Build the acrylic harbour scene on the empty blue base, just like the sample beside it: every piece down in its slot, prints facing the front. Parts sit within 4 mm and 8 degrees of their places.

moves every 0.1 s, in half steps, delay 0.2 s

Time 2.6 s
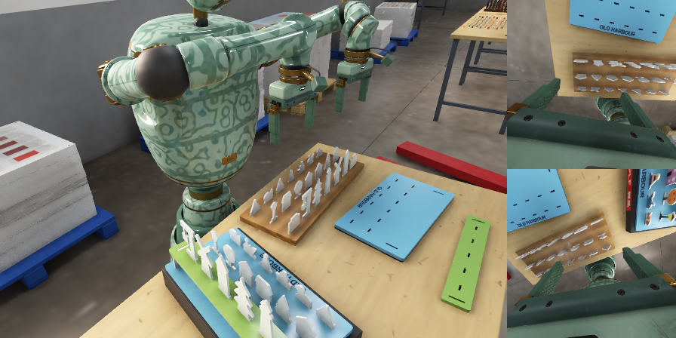C531 R521591438500600500427500432110e461541398 L569598498500600501427500431110e578543570

hold
R495496489498504501500
R475484451489516505500
R449466405480532510500 L498498501
R432454391479542513500
R441458415486534508500
R469476459493518504500
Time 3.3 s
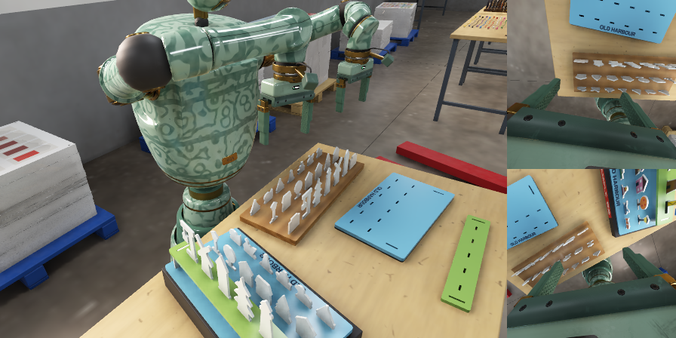C531 R513586424494599491417490445110e455536396 L569598498499600501427500431110e578543570

R490492488497506503500
hold
hold
hold
hold
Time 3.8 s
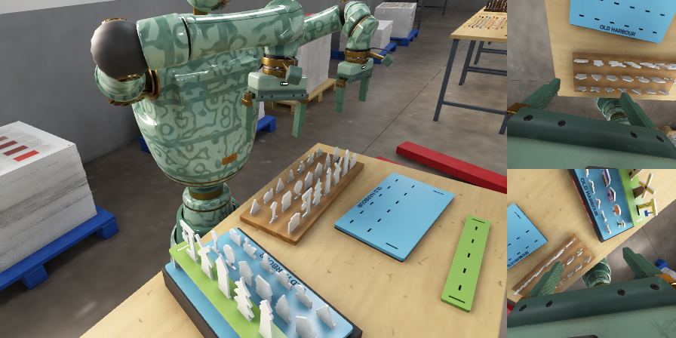C531 R508582416490599487411485456110e447531395 L569598498499600501427500431110e578543570

R499500502
hold
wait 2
L500502500500502500500
L501506504499506502500
L502514508495514506500
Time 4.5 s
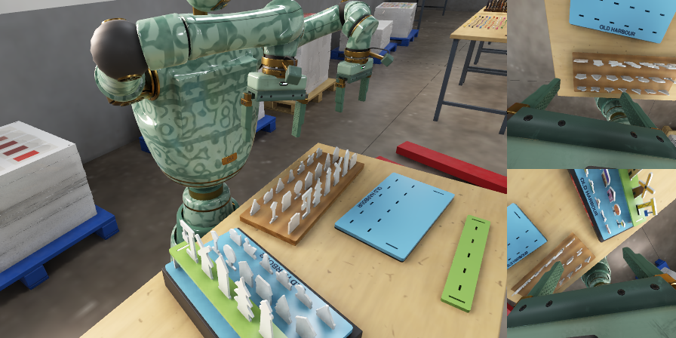C531 R507582416490599487412485456110e447531395 L569598498500600501427500431110e578543570

L504522513492522507500e499544525
L508530521492528507500e498556534
L514536531492530507500e490554545
Re500500500 L519538542491532505500e479552554
L524538553492532500500e468546562
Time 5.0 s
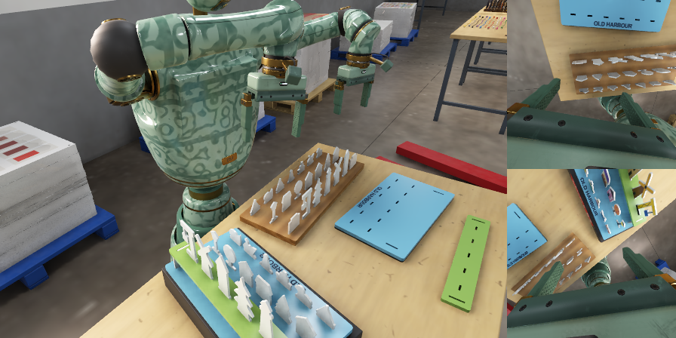C531 R507582416490599487412485456110e447531395 L570602501495600496418493444110e578551575

L528534565494532495500e459534566
L528530573498530492500e456524563
L528524579503528491500e457516559
L527518577507526489500
L523510570510522491500
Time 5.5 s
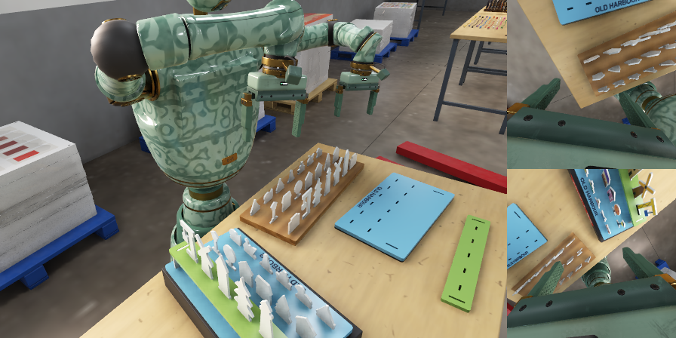C531 R507582416490599487412485456110e447531395 L577612516493599492405491471110e569562592

Re501500502 L517506557510518493500e469476530
L512502540508512493500e479466519
R498498501 L507500525
hold
L501498502
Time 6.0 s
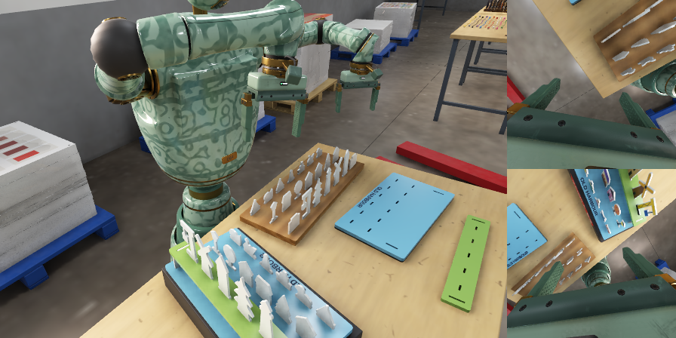C531 R507582416490599487412485456110e447531395 L582615532499600499401499489110e560561602

hold
L498500501
hold
hold
B498502496
B493505487
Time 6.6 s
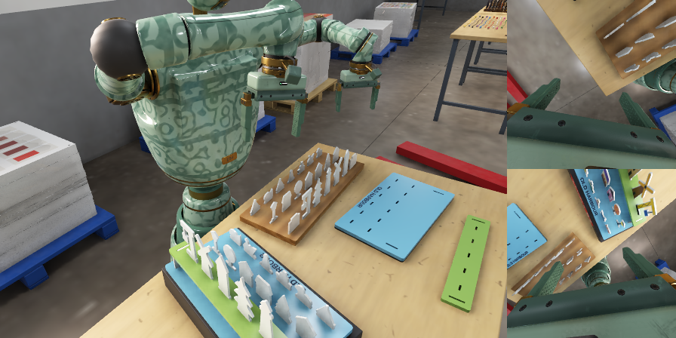C531 R507582416490599487412485456110e447531395 L583615534500600500401500490110e559560602

B487509476
B482514465
B477518456
B473522447
B469525440
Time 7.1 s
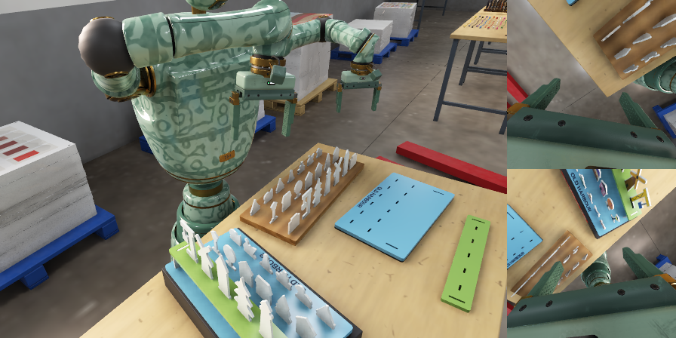C531 R498582420489599488408485464110e434531406 L583615530500600500400500498110e567560601

B466527434
B464529430
B463531426
B463531426
B463531427
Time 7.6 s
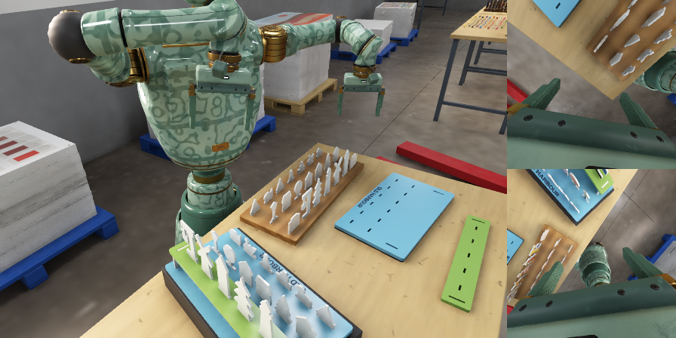C531 R476582432486599491402485484110e412531430 L583615522500600500402500519110e581560595

B464530430
B466527435
B469524440
B473521448
B478518457
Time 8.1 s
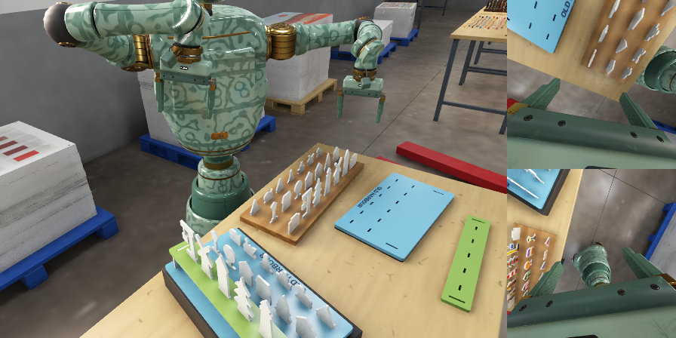C531 R453582454484599495402485510110e391531468 L580615513500600500411500545110e597560583

B483514467
B488509477
B493505488
hold
hold
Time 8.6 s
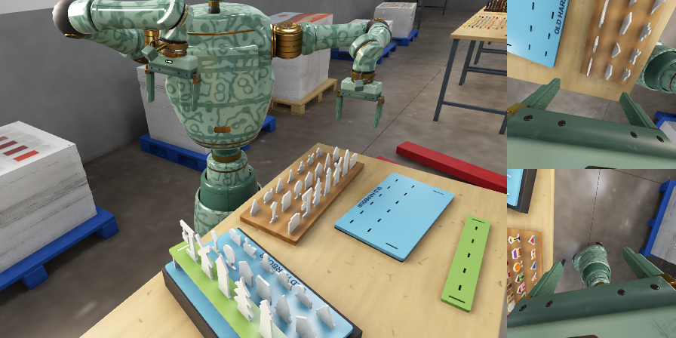C531 R444582469484599497404485525110e384531492 L578615508500600500418500557110e605560575

L499500498500500500460
L492502494500500500460
L480504487500500500460
L462502472500500500460
L444498458500500500463
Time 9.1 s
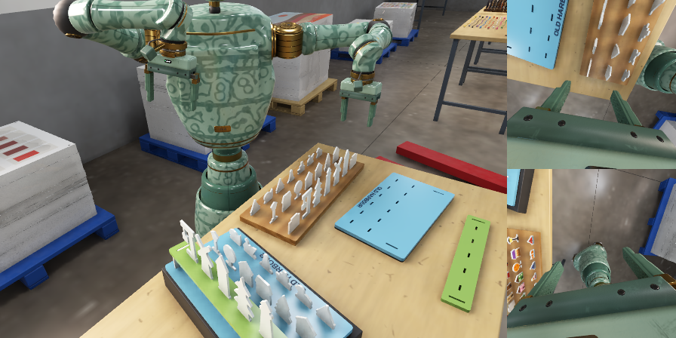C531 R443582469484599497404485526110e384531493 L577615507500600500419500558070e606560573

L428496446
L419496439
L416498435
L414498436
L414498436
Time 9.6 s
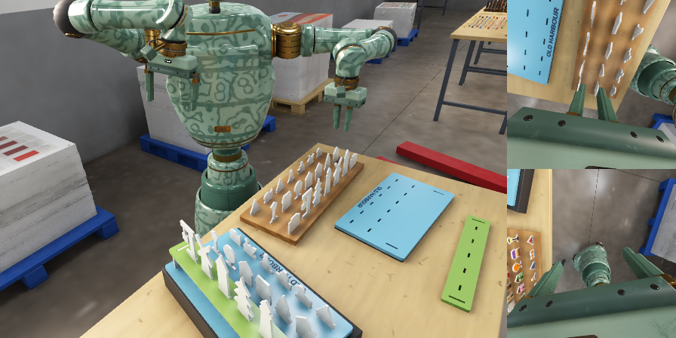C531 R443582469484599497404485525110e384531493 L561615495500600500418500558022e605564552

L414498436498502501500e453502397
L414498436
L416500435
L416504435
L416506435
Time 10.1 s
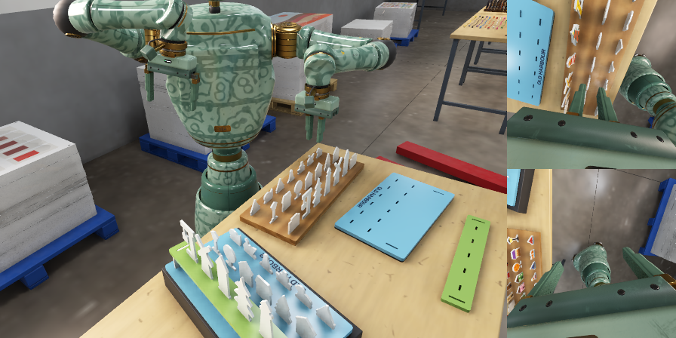C531 R443582469484599497404485525110e384531493 L538615477500600501419500559022e593566523

L416510435
L416516435
L419526439
L424538441
L431554445
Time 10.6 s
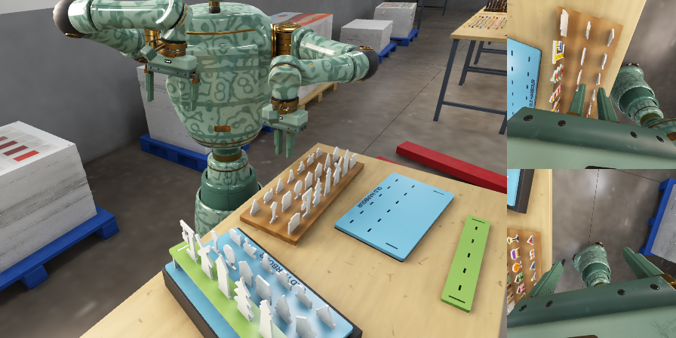C531 R443582469484599497404485525110e384531493 L515618460500600501419500559022e573568502

L440566453
L461572468498502501500
L480568481
L493554492
L499536496
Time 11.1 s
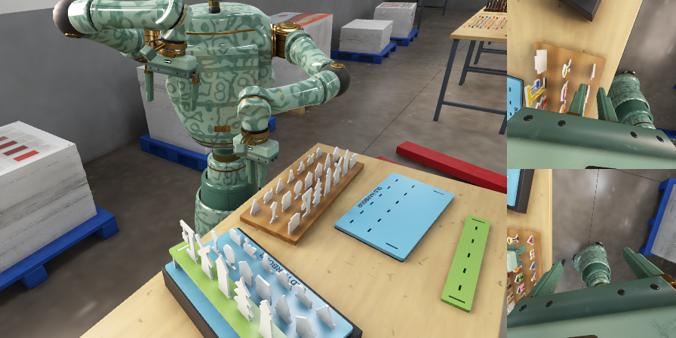C531 R443582469484599497404485525110e384531493 L497633447500600501419499559022e553577493

L502518499
hold
hold
hold
hold
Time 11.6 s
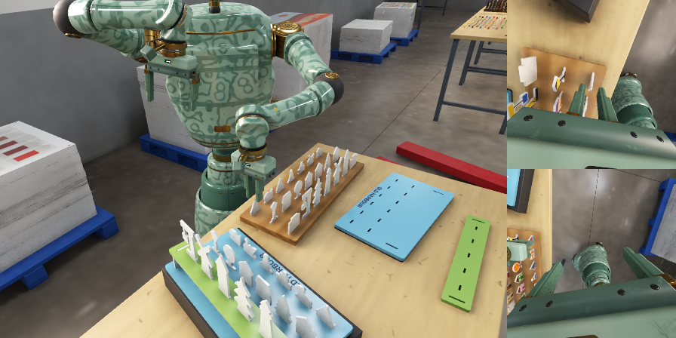C531 R443582469484599497404485525110e384531493 L496641445500600501419499559022e551582493

L502524499
L502544501
L501536502502500501500
L500514500
hold
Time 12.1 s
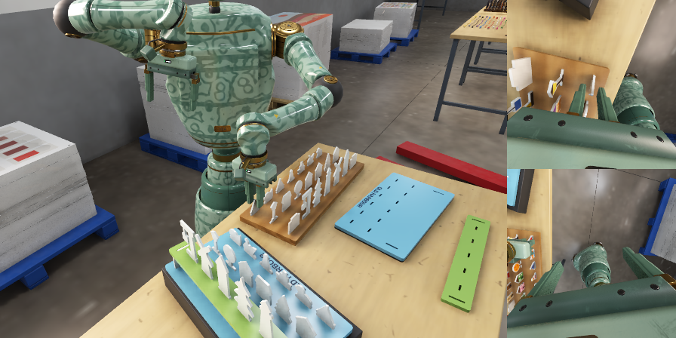C531 R443582469484599497404485525110e384531493 L496647445500600501419499559022e550585494

hold
L501498502498500501478
hold
hold
L500500500
L500496500
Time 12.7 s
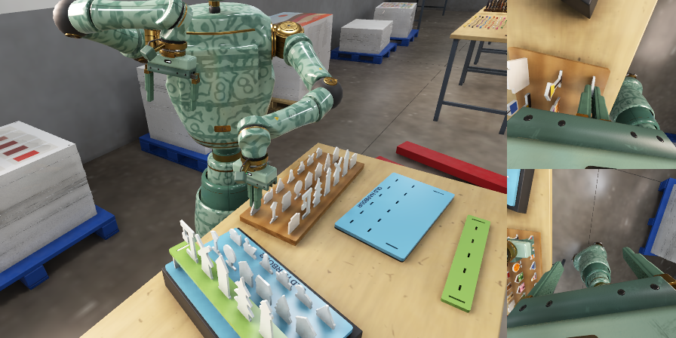C531 R443582469484599497404485525110e384531493 L496648445499600501419498559004e550586494

L500482500
L502464501
L510444505
L519428509
L544422516502502499500
L568426524
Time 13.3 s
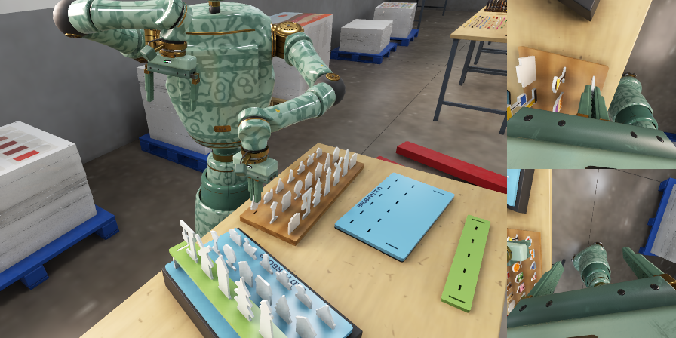C531 R443582469484599497404485525110e384531493 L497641446499600500419499559003e552582494

L584440531502502499500
L596454534502504499500e582480542
L601466537502504499500
L605476537501504498500
L608482539
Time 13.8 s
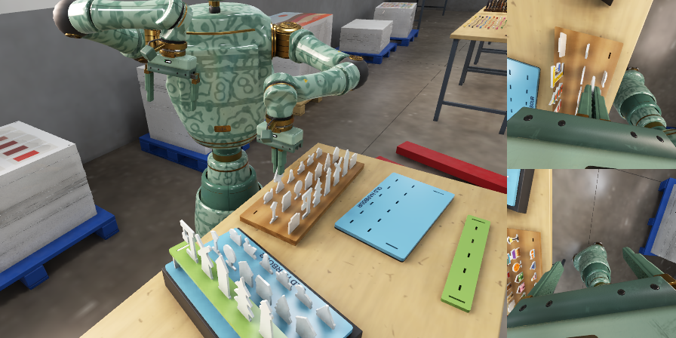C531 R443582469484599497404485525110e384531493 L516624452499600500421499561003e570573500

L608488539502504499500
L607492537
L607496537502504499500
L606500539
L606502539499504498500
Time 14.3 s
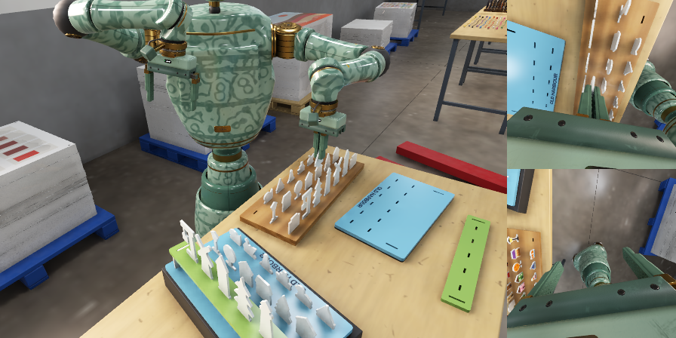C531 R443582469484599497404485525110e384531493 L544619461499600500423499564003e589570518

L607504537499504498500
L607508537500504500500
L605514537500504500500
L603518538499504498500
L601526537
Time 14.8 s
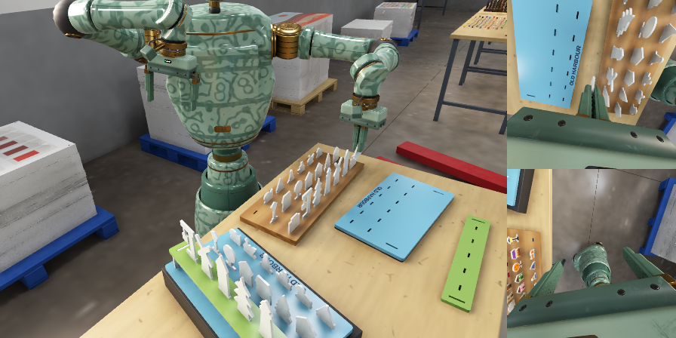C531 R443582469484599497404485525110e384531493 L573620471499600500425499566003e601569538

L598536533499502498500
L591552531499504498500
L579564527
L554570519
L531568512499502498500
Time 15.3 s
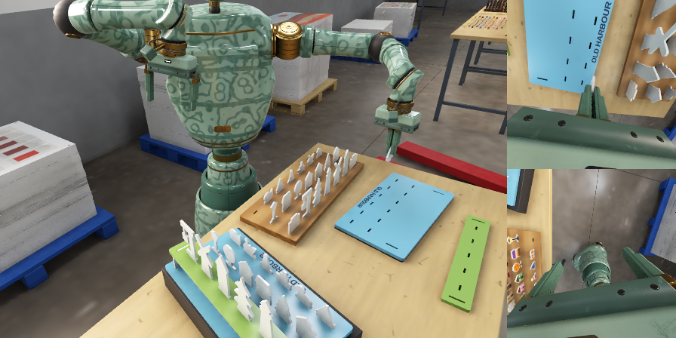C531 R443582469484599497404485525110e384531493 L599629480500600500427500569003e605567552

L514554504
L504536501
L498518501
hold
hold
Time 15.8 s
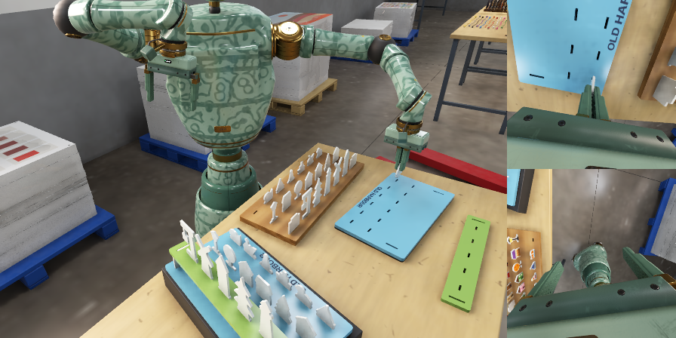C531 R443582469484599497404485525110e384531493 L608645483500600500428500570003e605570553

hold
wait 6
L498504501501500502500
L498508501
L500510500
L500510500
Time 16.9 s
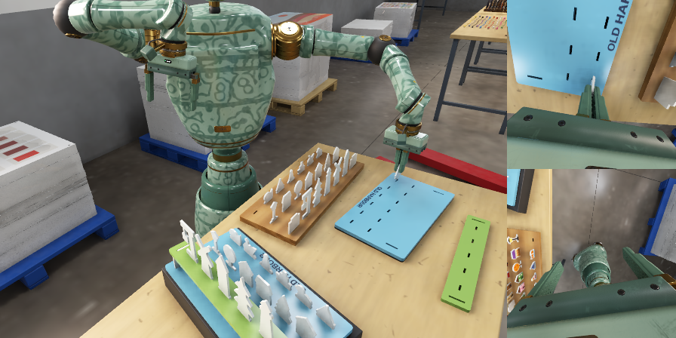C531 R443582469484599497404485525110e384531493 L608646483500600500428500570003e605570553

L500510500
L500510500
hold
hold
L498500501500500500519
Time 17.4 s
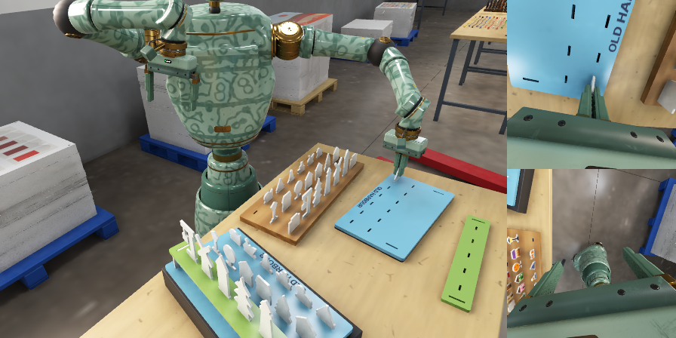C531 R443582469484599497404485525110e384531493 L608649483499600500428499570003e604571552

hold
hold
L501500502
L501498502
L501484502
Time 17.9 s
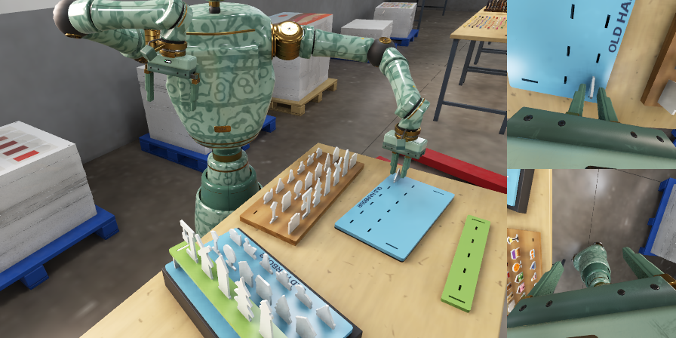C531 R443582469484599497404485525110e384531493 L607650483499600500428499570022e604571552

L498464501
L490444503500498500500
L480430504
L456428507500498500500
L429432515502496501500
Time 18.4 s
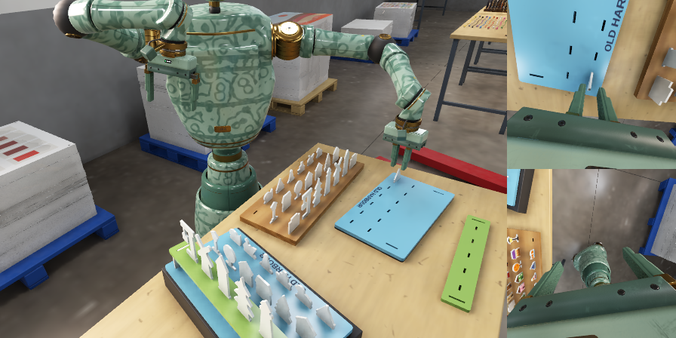C531 R443582469484599497404485525110e384531493 L606641483500600500428500569022e605569553

L407446517502494501500
L397464520501494502500
L393478519501494502500
L391488520502494501500
L387496521502496501500
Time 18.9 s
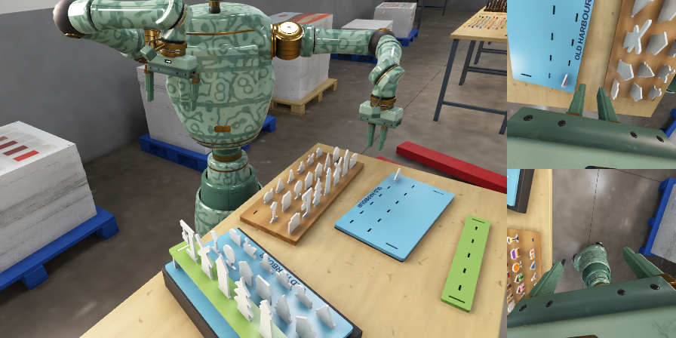C531 R443582469484599497404485525110e384531493 L585627487500600500425500566022e605565557

L387500521501494502500
L387506521501494502500e490514453
L389514521501496502500
L393524519501496502500
L397536520501496502500
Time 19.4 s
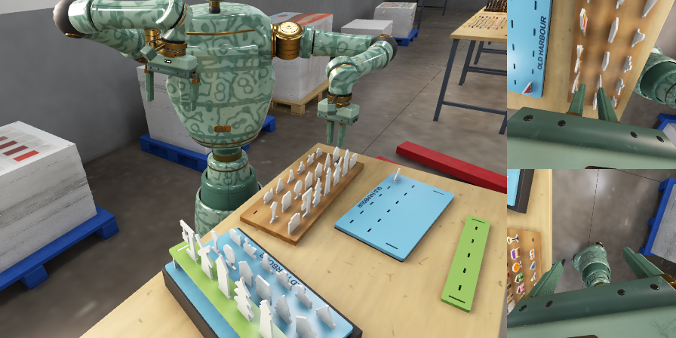C531 R443582469484599497404485525110e384531493 L555626493500600500421500562022e604569549

L419548516501496502500
L445556510
L473550506
L491536505500500500500
L499520502
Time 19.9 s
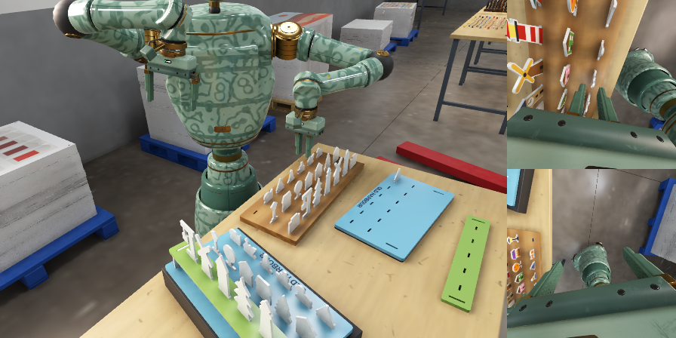C531 R443582469484599497404485525110e384531493 L534638497499600501420499559022e598578534

hold
hold
hold
L500522500
L500542500
L499534502
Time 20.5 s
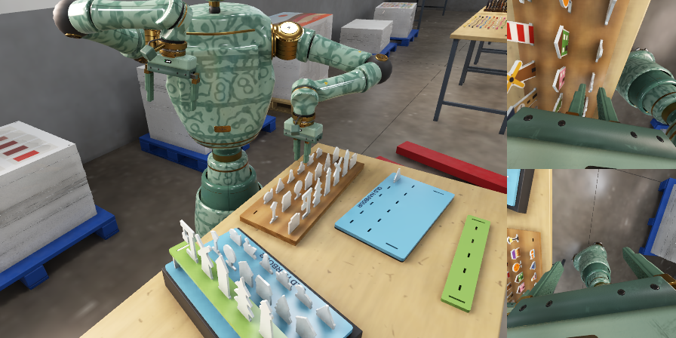C531 R443582469484599497404485525110e384531493 L534642497499600501419499559022e597581533

L501516502
L500504500
hold
hold
L500498500500500500478
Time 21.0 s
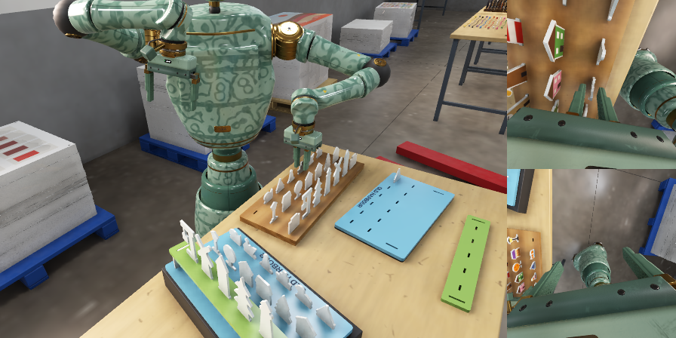C531 R443582469484599497404485525110e384531493 L534649497499600501419499559022e596583533

hold
L501500502
hold
L501496502
L500482500
L500464500
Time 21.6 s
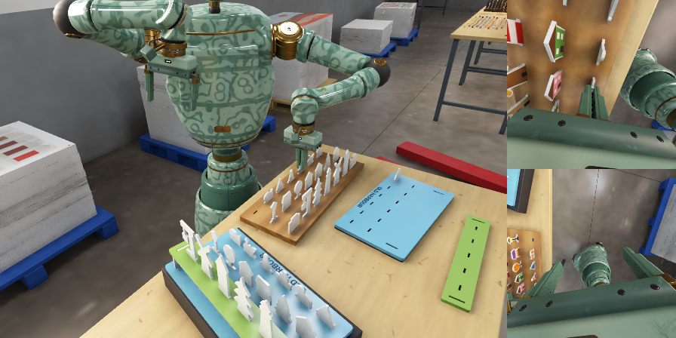C531 R443582469484599497404485525110e384531493 L534649497499600501419499559003e596583533

L504444499
L513430494501502502500
L532420482
L552420470500504500500
L569436459
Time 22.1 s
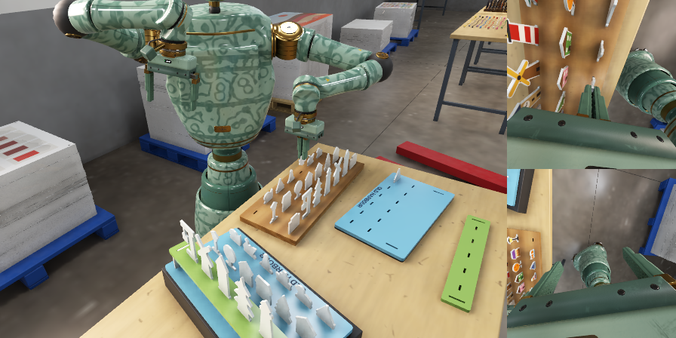C531 R443582469484599497404485525110e384531493 L535637496499600501420499560003e598578534

L581454451500504500500
L590472446500506500500
L594486443499506498500
L594498445499506498500
L592506445499506498500
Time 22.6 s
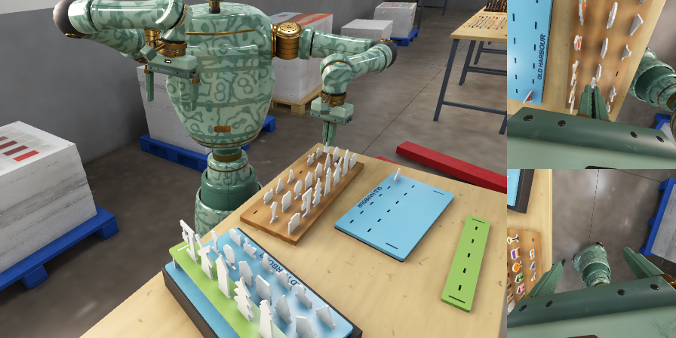C531 R443582469484599497404485525110e384531493 L554622484498600501422498563003e601570540

L592520445499506498500
L588536446497506497500
L576556454497504497500
L562574465497504497500
L541578475
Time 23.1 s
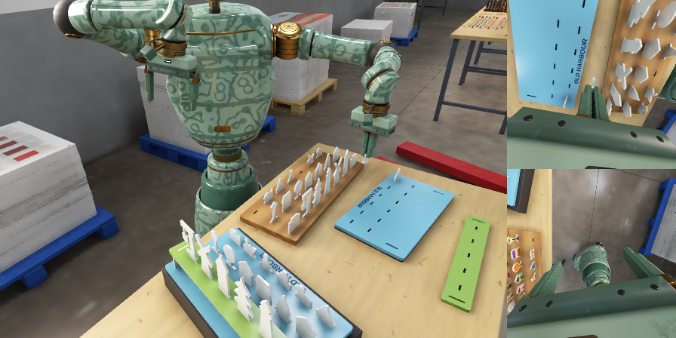C531 R443582469484599497404485525110e384531493 L579626469498600502426498567003e601572538

L521574487498502499500
L507558496499502498500
L502538499
L500520500
hold
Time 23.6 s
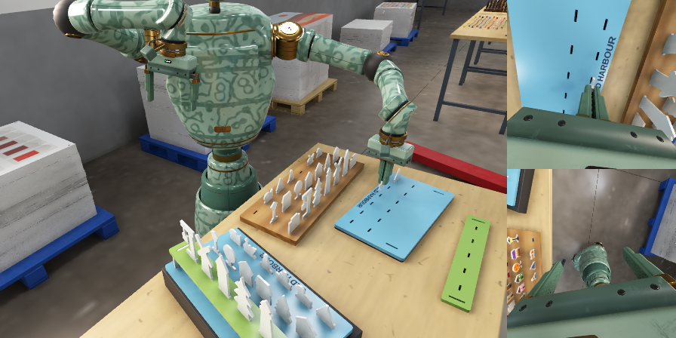C531 R443582469484599497404485525110e384531493 L589645464499600501428498569003e598579534

hold
hold
L498500501
L498502501
L498506501
L500508500
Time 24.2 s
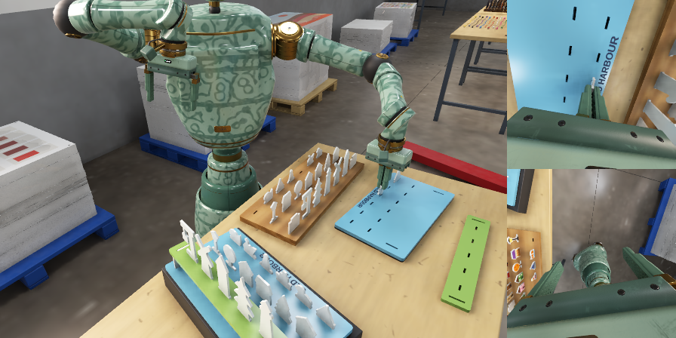C531 R443582469484599497404485525110e384531493 L589648463499600501428499569003e597580534

L500510500
L498510501
L498510501
L500506500
hold
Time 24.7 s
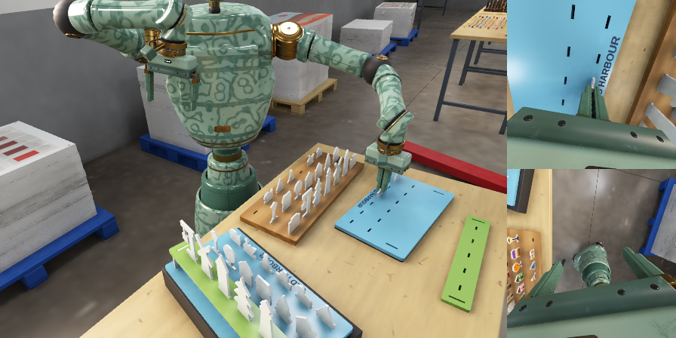C531 R443582469484599497404485525110e384531493 L589650463499600501428499569003e597581534

hold
hold
L501500502500500500519
hold
hold
hold
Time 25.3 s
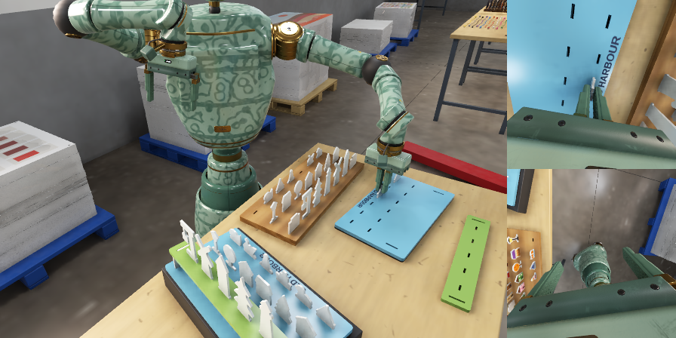C531 R443582469484599497404485525110e384531493 L589650463499600501428499569022e597581534

L498494501
L498480501
L498464501
L492446502
L481432508500498500500
L458428515500496500500
